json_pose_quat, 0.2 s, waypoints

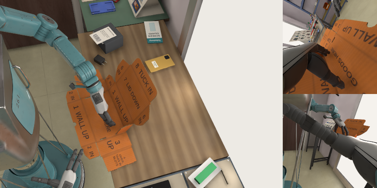R 196 -180 771, -8 64 -76, 68 59 42, 96, tips 122 2 32, 27 144 97, 4 153 102. L 416 7 827, 33 0 -94, -6 100 -1, 96, tips 16 12 123, 21 -104 125, 4 -107 125. Base. Camera 330 -554 1883, 21 49 -84, 95 -29 6
{"right": {"position": [0.196, -0.180, 0.771], "rotation": [0.163, -0.333, -0.878, -0.303], "gripper": 0.096, "thumb": [0.122, 0.002, 0.032], "index": [0.027, 0.144, 0.097], "middle": [0.004, 0.153, 0.102]}, "left": {"position": [0.416, 0.007, 0.827], "rotation": [0.169, -0.029, 0.985, -0.003], "gripper": 0.096, "thumb": [0.016, 0.012, 0.123], "index": [0.021, -0.104, 0.125], "middle": [0.004, -0.107, 0.125]}, "base": [0.000, 0.000, 0.000]}

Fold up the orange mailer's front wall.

{"right": {"position": [0.187, -0.144, 0.738], "rotation": [0.114, -0.322, -0.883, -0.323], "thumb": [0.122, 0.000, 0.032], "index": [0.027, 0.143, 0.097]}, "left": {"position": [0.418, 0.008, 0.824], "rotation": [0.094, -0.025, 0.995, -0.003], "thumb": [0.015, 0.012, 0.123], "index": [0.021, -0.105, 0.125]}}
